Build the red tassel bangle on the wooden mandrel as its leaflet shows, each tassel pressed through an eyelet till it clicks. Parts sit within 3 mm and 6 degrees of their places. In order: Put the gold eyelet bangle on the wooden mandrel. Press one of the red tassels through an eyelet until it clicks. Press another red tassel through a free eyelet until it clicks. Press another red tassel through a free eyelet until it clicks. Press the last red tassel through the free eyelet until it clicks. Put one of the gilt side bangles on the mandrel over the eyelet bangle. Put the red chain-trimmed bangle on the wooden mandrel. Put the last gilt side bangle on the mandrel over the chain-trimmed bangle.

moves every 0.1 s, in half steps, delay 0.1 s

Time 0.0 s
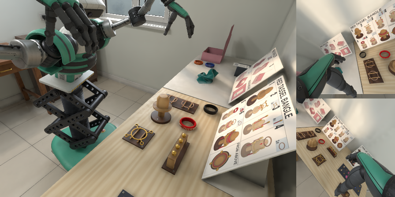C533 R456523351499600499598500479096t515488623i521606624m504606625r487607622l472604602e374535357 L539534458500600500402500520096t515512623i521394624m504394625r487393622l472396602e485527531

hold
B502497495
B507490482
B514480464
B521471448
B525465437
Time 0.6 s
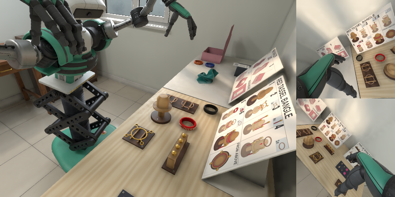C533 R449523342499600499596500473096t515488623i521606624m504606625r487607622l472604602e369535354 L539534443500600499403501526096t515512623i521394624m504394625r487393622l472396602e489527522

B526462431
B525463432
B523467439
R497496505 L497496505 B518474452
B512483469
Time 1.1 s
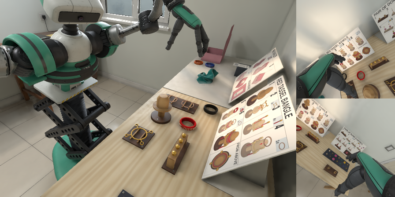C533 R424524309499600500588500452096t515488623i521606624m504606625r487607622l472604602e349535341 L533534388500600500412500547096t515512623i521394624m504394625r487393622l472396602e503527478

B506493486
hold
hold
hold
hold
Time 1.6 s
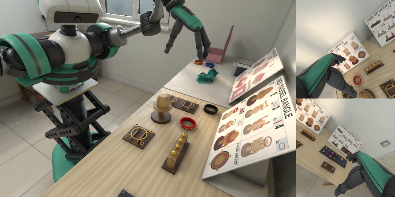C533 R419523306499600499586500449096t515488623i521606624m504606625r487607622l472604602e343534338 L532534380500600499414500550096t515512623i521394624m504394625r487393622l472396602e505527466

hold
hold
hold
hold
hold
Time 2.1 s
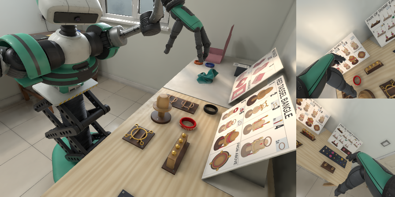C533 R419523305499600500586500449096t515488623i521606624m504606625r487607622l472604602e343534338 L532534380500600499414500550096t515512623i521394624m504394625r487393622l472396602e505527467

R503514500t500501500i500499500m500499500r500499500l500499500 L504502513500502500500t500499500i500501500m500501500r500501500l500501500
R507532501t500505501i500495501m500495500r500495500l500497502 L513506530t500494501i500506501m500507500r500507500l500505503
R517552505500498500500i500494501e510556476 L523512551500504500500t500489501i500511501m500512500r500512500l500508504
R527564510500496500500t500507501i500493501m500495500r500495500e494546492 L529516565500508500500t500485501i500514501m500512500r500512500
R536576518499494501500m500495500r500495500l500497501e476520513 L535518579500510500500t500487500i500512500m500512500r500512500l501507503
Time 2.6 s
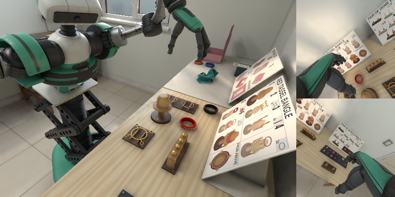C533 R421531305500600500586500449093t515493624i521600625m504602625r488602622l472602604e344541335 L535536386500600499415501552085t515503624i521404625m504403625r488403622l472402606e507529472

R541586526499494501500t500502500i500499500m500499500l500496502 L539520592501512501500t500488500i500511500m500512500r500512500l501507503
R548590533500494500500t500510501i500496500m500498500 L542522600501514501500t500487500i500511500m500512500r500512500l500511503
R557588539501494499500t500501500i500499500m500498500r500499500l500503499 L543524601500516500500t500487500i500512500m500512500r500512500l500514502e508534598
R563582545501494499500t500508501i500497501m500497500l501500500 L543524601500518500500t500489500i500512500m500512500r500512500l500512500e501534596
R566576550500494500500t500496499i500502500l501499501 L543524601501518501500t500491500i500512500m500512500r500512500l500509499e495534588
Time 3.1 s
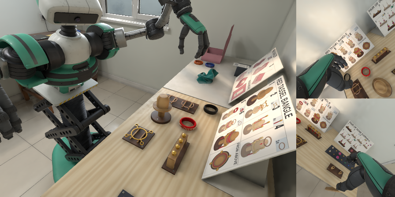C533 R433553313499600500589501454080t515501625i521595626m504597625r488597622l472600605e339543339 L545542410501600499422501562046t515483624i521423626m504422625r488422622l473419610e512538494

R567570554500492500500 L543524601501518501500t500491500i500506500m500510500r500507500l500510500e490532582
R568568559501492499500 L543524601500516500500t500498500i500506500m500505500r500505500l500505500e484528579
R569564562501492499500t500498500 L543522601500514500500t500497500i500503500m500503500r500503500l500505500e480528575
R571560564500492497500 L542524597501514501500t500497499i500504499l500503500e478524565
R573556566500492500500 L539522586501512501500t501487497i500507498m500504499
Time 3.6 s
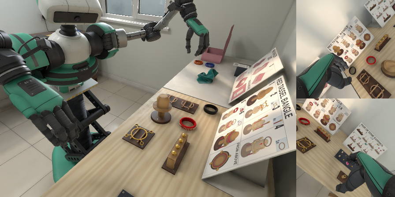C533 R450571327499600500592501460084t515497624i521596626m504596625r488597622l473596607e346548332 L556548436501600499431501573026t515475625i521434626m504433625r488433622l473430609e509545515

R573552566500492500500 L533516572500510500500t500498500i500501500m500501500
R574550567500492500500 L525512555t500493498i500503499m500502499
R573550569500492500500e602566479 L515508539500504500500t499505501i500496501m500498500
R573548571501492499500 L509504523
R573548571500494497500
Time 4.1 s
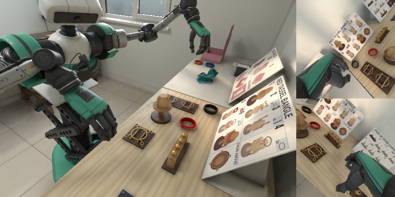C533 R469584344499600500594501466084t515497624i521596626m504596625r488597622l473596607e371566323 L562552451500600499437501577018t515469623i521436625m504435625r488433622l473431609e505549525

R571548573499494499500 Lt500502501
R571548573500494500500
R570548571500494500500
R567550569499494499500
R557548562499494499500
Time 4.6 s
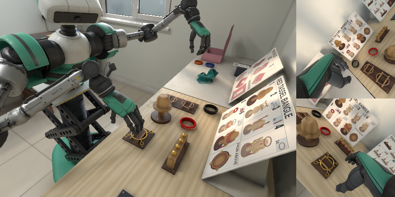C533 R488596362499600500596501471084t515497624i521596626m504596625r488597622l473596607e396579325 L563552451500600500437500577023t515472624i521434625m504434625r488433622l473431609e505549526

R546546550
R533536535501498499500
R521528524
R510516513
hold
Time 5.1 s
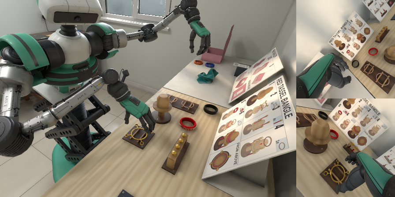C533 R497606372500600500597500474084t515497624i521596626m504596625r488597622l473596607e408585331 L563552451500600500437500577023t515472624i521434625m504434625r488433622l473431609e505549526

hold
R500500500
hold
R500504500
R500516497
R500530497
R500538497
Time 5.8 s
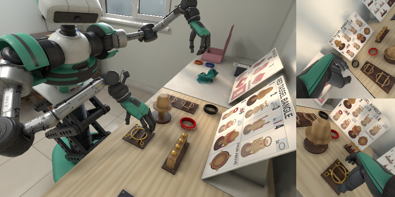C533 R498607372500600500597500474084t515497624i521596626m504596625r488597622l473596607e408586331 L563552451500600500437501577023t515472624i521434625m504434625r488433622l473431609e505549526

R501538499e487508499
R500534500
R500526500499500499500
R500514500
hold
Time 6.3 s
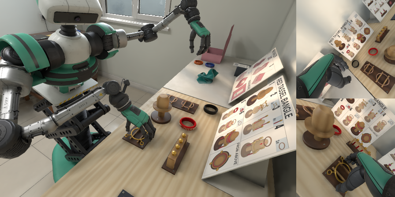C533 R498616372500600500596500474084t515497624i521596626m504596625r488597622l473596607e405589332 L563552451500600500437500577023t515472624i521434625m504434625r488433622l473431609e505549526

R499500501
hold
Ri500501500l499499501
Rt500506500i500495500m500494500r500494500l499495502
Rt500511500i500489500m500488500r500488500
Rt500511500l500497501
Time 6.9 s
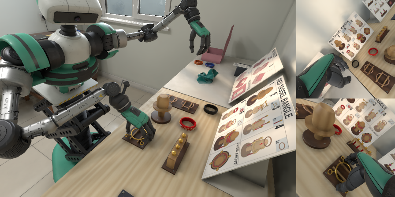C533 R498617372500600500597500474077t515501625i521594626m504593625r488594622l472593608e405589332 L563552451500600500437501577023t515472624i521434625m504434625r488433622l473431609e505549526

Rt500504500i500497500m500495500r500495500l500495501
Rt500499500i500501500m500499500r500497500
Rt500504500i500499500r500496500l500495500
Rt500509500i500496500m500498500
Rt500510500i500495500m500497500
R500492500t500510500i500495500m500496500r500499500l500499500
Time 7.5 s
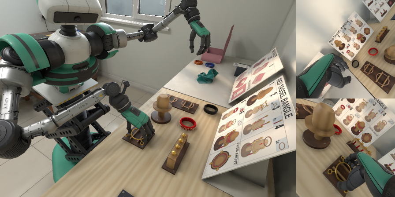C533 R498617372500600500597500474064t515507625i521587626m504586625r488583622l472585609e405589332 L563552451500600500437500577023t515472624i521434625m504434625r488433622l473431609e505549526

R500480500r500499500l500498500
R501462501500504500500i500494500m500495499
R501446504500512500500
R509430511500522500500
R517418522501528501500
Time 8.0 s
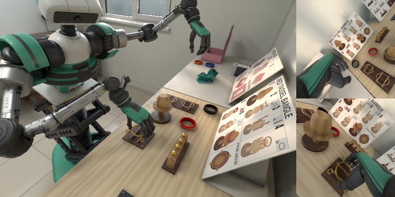C533 R498610372500600500596499470063t515508625i521587626m504586625r488581622l472583609e408587332 L563552451500600500437500577023t515472624i521434625m504434625r488433622l473431609e505549526

R527416535501534501500
R532424545500536500500e598462543
R536438552499538501500e595450546
R540446556499538501500e588434547
R544456560499536501500e583424553
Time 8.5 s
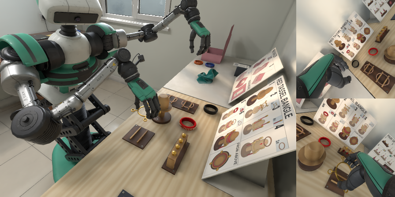C533 R505592381500600500583500444063t515508625i521587626m504586625r488581622l472583609e429579340 L563552451500600500437500577023t515472624i521434625m504434625r488433622l473431609e505549526

R547462563500536500500e574420559
R547470566500536500500e569426567
R550478569500534500500e560428576
R546492565500530500500e549440576
R540502556500524500500e535454568
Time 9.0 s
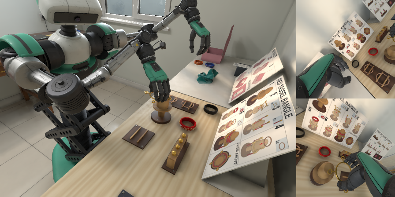C533 R517583396499600500561501421063t515508625i521587626m504586625r488581622l472582609e447560356 L563552451500600500437500577023t515472624i521434625m504434625r488433622l473431609e505549526

R526514539501516499500e522474546
R516518521500508497500e510488524
R507514507500504497500e503496508
R501508501500502500500e501498504
hold
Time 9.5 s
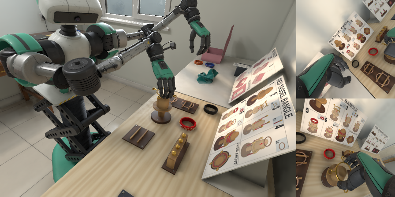C533 R523586405500600500550500413063t515508625i521587626m504586625r488581622l472582609e453554367 L563552451500600500437500577023t515472624i521434625m504434625r488433622l473431609e505549526

hold
R499500499
R499510496
R497522494500498500500e496500487
R497528494e496492487
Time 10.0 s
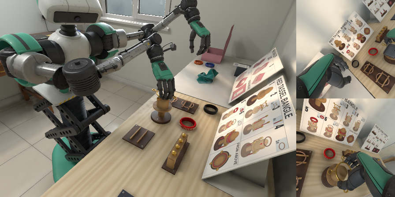C533 R523587405500600500549500413063t515508625i521587626m504586625r488581622l472583609e453554367 L563552451500600500437500577023t515472624i521434625m504434625r488433622l473431609e505549526

R499528496e496486490
R500526500e497488497
R499526501e497492497
R500526500e497492497
R499530499e497492494
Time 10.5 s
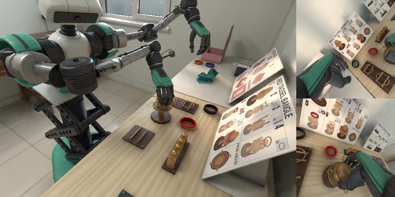C533 R523595404500600500550500413063t515508625i521587626m504586625r488581622l472583609e452552365 L563552451500600500437501577023t515472624i521434625m504434625r488433622l473431609e505549526

R499526499e497496494
R500522500e500502500
R500512500
hold
hold
